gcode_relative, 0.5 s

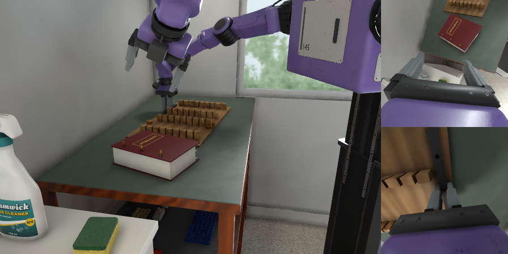R 450 -681 20, 0 1 -100, 87 -50 0, 17. L 578 72 321, 21 -62 -76, -87 24 -44, 94. Base. Camera 635 745 436, -19 -92 -34, -98 21 -1

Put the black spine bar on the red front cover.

T1 G91 G1 X5.8 Y18.8 Z55.4 A-0.1 B0.0 C3.0 S0.0
